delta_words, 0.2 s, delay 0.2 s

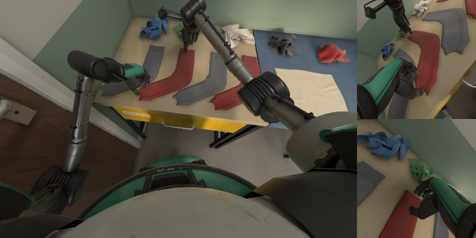R 46 403 561, 0 100 0, 12 0 99, 39, tips 15 20 124, 21 74 125, 4 74 125, -12 75 122, -28 77 109. L -141 406 307, 0 100 -1, -46 0 -89, 39, tips 15 -20 125, 21 -74 125, 5 -74 125, -12 -75 122, -28 -77 109. Base. Head -8 57. Camera 1228, 2 92 39, 100 -2 0

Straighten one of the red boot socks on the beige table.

R left 1 down 16 near 6 open 1t500499500i500500500m500500500r500501500l500500500 L right 10 down 16 open 1t500500500i500499500m500500500r500500500l500500500
